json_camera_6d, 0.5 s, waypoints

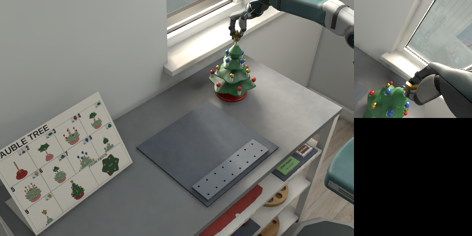R 239 -325 1669, -3 79 61, -60 -51 62, 3, tips 17 37 123, 23 55 125, 6 55 124. Camera 1195, 0 -73 -68
{"arm": {"position": [0.239, -0.325, 1.669], "rotation": [-0.800, 0.349, -0.489, -0.600, -0.506, 0.620], "gripper": 0.003, "thumb": [0.017, 0.037, 0.123], "index": [0.023, 0.055, 0.125], "middle": [0.006, 0.055, 0.124]}}

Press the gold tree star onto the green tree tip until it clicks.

{"arm": {"position": [0.239, -0.316, 1.678], "rotation": [-0.800, 0.349, -0.488, -0.599, -0.504, 0.622], "gripper": 0.000, "thumb": [0.017, 0.053, 0.117], "index": [0.021, 0.046, 0.121], "middle": [0.006, 0.048, 0.121]}}
